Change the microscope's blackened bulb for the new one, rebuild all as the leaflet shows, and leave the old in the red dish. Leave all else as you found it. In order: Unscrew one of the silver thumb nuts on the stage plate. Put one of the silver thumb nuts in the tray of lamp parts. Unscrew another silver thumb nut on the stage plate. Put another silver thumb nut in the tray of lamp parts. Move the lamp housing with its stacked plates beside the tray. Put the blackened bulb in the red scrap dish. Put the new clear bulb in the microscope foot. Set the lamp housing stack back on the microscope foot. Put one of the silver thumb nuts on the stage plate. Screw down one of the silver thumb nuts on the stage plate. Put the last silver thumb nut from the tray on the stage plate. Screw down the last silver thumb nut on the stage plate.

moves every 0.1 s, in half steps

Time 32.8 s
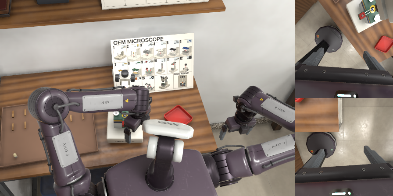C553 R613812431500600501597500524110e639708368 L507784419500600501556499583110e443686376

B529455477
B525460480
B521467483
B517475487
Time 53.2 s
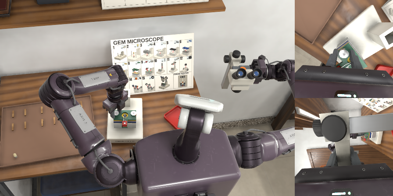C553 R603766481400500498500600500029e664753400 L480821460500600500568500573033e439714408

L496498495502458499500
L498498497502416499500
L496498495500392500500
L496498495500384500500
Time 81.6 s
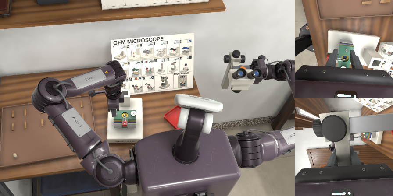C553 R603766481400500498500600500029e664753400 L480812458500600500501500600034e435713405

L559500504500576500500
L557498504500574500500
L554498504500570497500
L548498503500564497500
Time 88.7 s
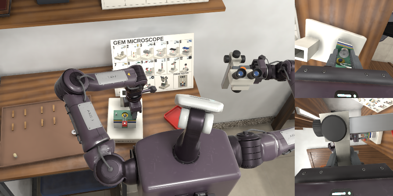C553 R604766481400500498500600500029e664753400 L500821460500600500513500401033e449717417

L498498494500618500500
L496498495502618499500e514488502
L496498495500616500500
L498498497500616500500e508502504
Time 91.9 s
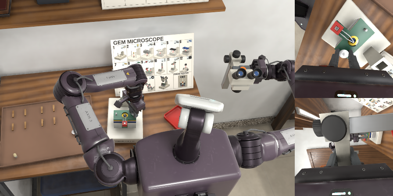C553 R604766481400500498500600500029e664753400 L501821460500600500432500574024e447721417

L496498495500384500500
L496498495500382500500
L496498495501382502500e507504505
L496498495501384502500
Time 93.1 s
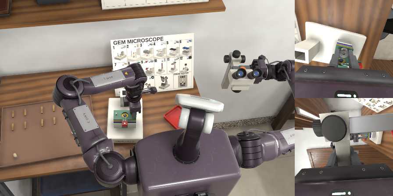C553 R604766481400500498500600500029e664753400 L500821460500600500517500401023e444726417

L496498495500382500500e508498504
L496500495500382500500e508496504
L496498495500384500500
L496498495500384500500e509498505
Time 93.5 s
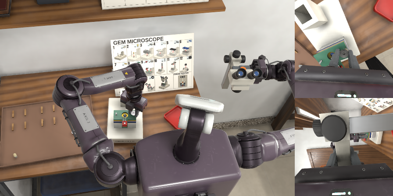C553 R604766481400500498500600500029e664753400 L501821460500600500587500451023e444726417

L496498495500382500500
L496498495500392500500e505512506
L495498497500432500500
L495500497500476500500
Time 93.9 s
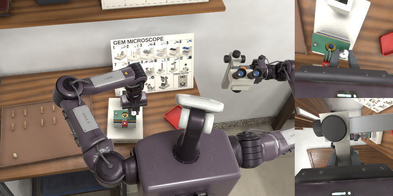C553 R604766481400500498500600500029e664753400 L501821460500600500597500522023e444727417

hold
hold
L495500497500512500514
L495500497500528500510
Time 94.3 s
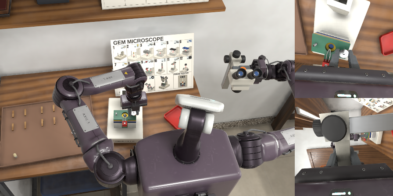C553 R604766481400500498500600500029e664753400 L501821460500600499598500519023e444727417

L495500497501564502500
L495500497501600502500e518474504
L495500497500616500500
L498496497500620500500
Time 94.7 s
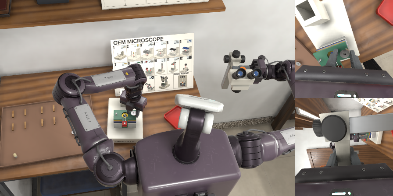C553 R603766481400500498500600500029e664753400 L500821460500600500591500458033e446723417

L499496496500618500500e520474502
L501498494502616499500
L499498496502616499500e521472501
L496498495500618500500
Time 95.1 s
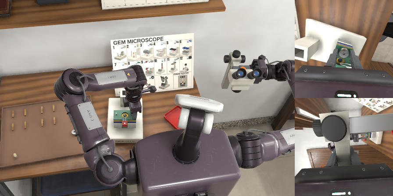C553 R604766481400500498500600500029e664753400 L500821460500600500512500401033e448717416

L496498495500618500500
L498498497500616500500
L499498496500616500500e515490503
L499496496502616499500e505502503
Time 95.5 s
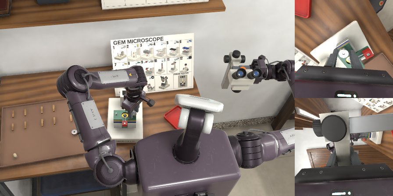C553 R603766481400500498500600500029e664753400 L500821460500600499439499421033e452713416

L496498495502618499500e501508504
L496498495500618500500e504504505
L498498497500616500500e508506507
L498498497500616500500
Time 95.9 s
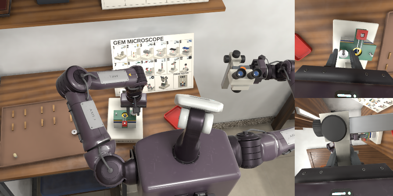C553 R603766481400500498500600500029e664753400 L500821460500600500400500509033e451713416

L498498497500616500500e505502503
L499498496502618499500e504506505
L498500494499616498500e504504505
L496498495500616500500e507504505
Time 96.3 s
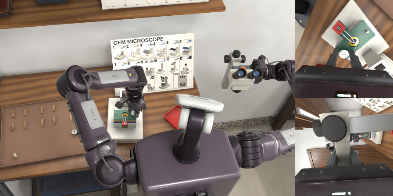C553 R604766481400500498500600500029e664753400 L500821460500600500436500577033e452713416

L496498495500616500500e508500504
L498498497500618500500e505502503
L498498497500618500500e505500503
L496498495500616500500e505502503
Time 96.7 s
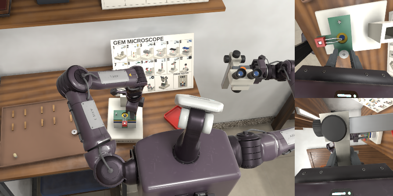C553 R604766481400500498500600500029e664753400 L500821460500600500520500598033e452712416

L496498495500616500500
L499498496499608498500
L499496496499568498500
hold
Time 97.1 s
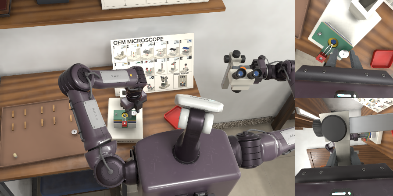C553 R603766481400500498500600500029e664753400 L500821460500600500580500560033e454710416

hold
hold
L496500495500490500467
L498498497500474500500
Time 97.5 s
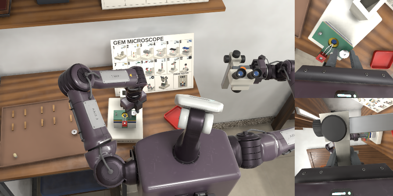C553 R603766481400500498500600500029e664753400 L500821460500600499578501563033e454710416

L498498497503436500500
L499498496503402500500
L498498494500386500500
L498498494500384500500
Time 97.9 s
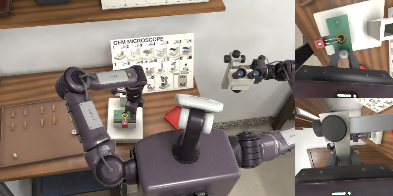C553 R603766481400500498500600500029e664753400 L500821460500600500515500599024e450715416

L496498495500384500500
L496498495500382500500
L496498495500382500500e495524507
L496498495502384499500
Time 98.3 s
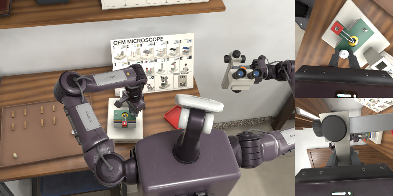C553 R604766481400500498500600500029e664753400 L500821460500600500432500574024e447721417

L498498497502384499500
L498498497500382500500
L498498497500382500500e505510506
L495498497500384500500e505500503
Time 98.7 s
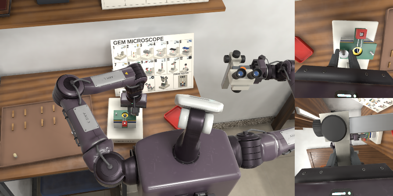C553 R603766481400500498500600500029e664753400 L501821460500600500400500493024e445725417

L495498497500384500500e508496504
L495498497501382502500e505500503
L495498497501382502500e509498505
L495498497500384500500e509500505
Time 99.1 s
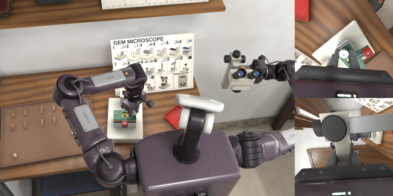C553 R604766481400500498500600500029e664753400 L501821460500600500443500418024e445725417

L495498497500384500500e505502503
L493498495500382500500e509502505
L493498495500382500500e509500505
L493498495498384501500e509498505
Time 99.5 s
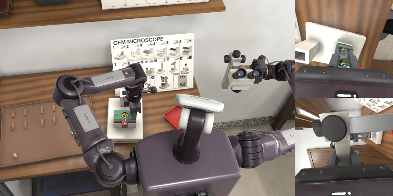C553 R604766481400500498500600500029e664753400 L501821460500600500517500401024e445725417

L493498495498384501500e508506507
L493498495500382500500e509500505
L493498495500382500500e509500505
L495498494500384500500e509500505
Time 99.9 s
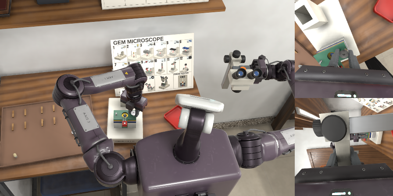C553 R604766481400500498500600500029e664753400 L501821461500600500587500452024e445725417

L495498494500384500500e507506505
L495498494500392500500e505514506
L495498494500432500500
L495498494500476500500
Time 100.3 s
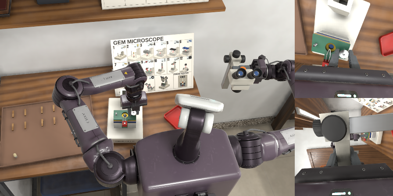C553 R604766481400500498500600500029e664753400 L501821461500600500597500524024e444727417

hold
hold
L495498494500512500515
L495498494500528500509
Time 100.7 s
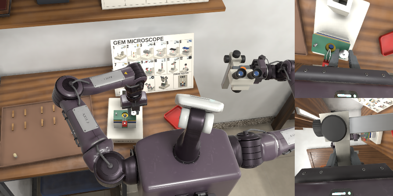C553 R604766481400500498500600500029e664753400 L501821461500600500598500519024e444727417

L495498494500564500500
L498498494500600500500e519478505
L501498494500616500500
L499498496500618500500
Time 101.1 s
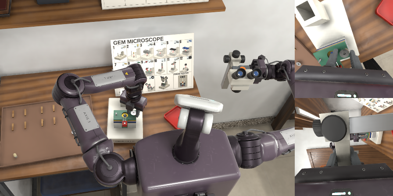C553 R603766481400500498500600500029e664753400 L500821460500600500585500447033e445723417

L498498497500616500500e521474504
L498498497500616500500
L499498496500618500500e522474503
L498498494502618499500
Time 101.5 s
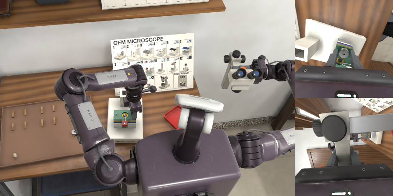C553 R604766481400500498500600500029e664753400 L500821460500600500512500401033e449717417

L496498495502616499500e523472500
L496498495500616500500e520482502
L498498497500618500500
L498498497500616500500e507502505
